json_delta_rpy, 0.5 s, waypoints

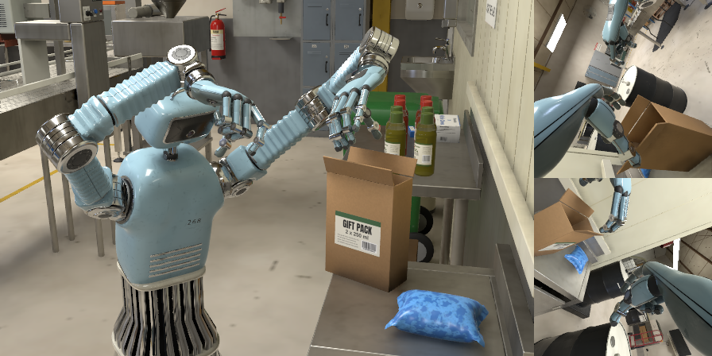R 559 -41 302, 35 -39 -85, 89 41 18, 33, tips 18 49 128, 16 128 128, 7 69 80, -10 63 72, -21 61 62. L 611 220 297, 41 10 -91, -30 95 -3, 108, tips 16 -23 126, 25 -155 127, 7 -155 127, -11 -156 122, -28 -156 103. Camera 1604 -605 618, -82 49 -30, 52 85 -1

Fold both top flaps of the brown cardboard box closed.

{"right": {"position": {"x": -0.5, "y": 1.1, "z": 0.6}, "rotation": {"roll": -0.2, "pitch": 0.2, "yaw": -0.2}, "thumb": {"thumb_x": -0.9, "thumb_y": 0.1, "thumb_z": -0.4}, "index": {"index_x": 0.0, "index_y": 0.2, "index_z": 0.0}, "middle": {"middle_x": 0.4, "middle_y": -0.1, "middle_z": 0.9}, "ring": {"ring_x": -0.2, "ring_y": 0.1, "ring_z": 0.0}, "little": {"little_x": 0.4, "little_y": 0.1, "little_z": -0.3}}, "left": {"position": {"x": 6.8, "y": -8.8, "z": -1.0}, "rotation": {"roll": -0.2, "pitch": -0.3, "yaw": 0.1}}}
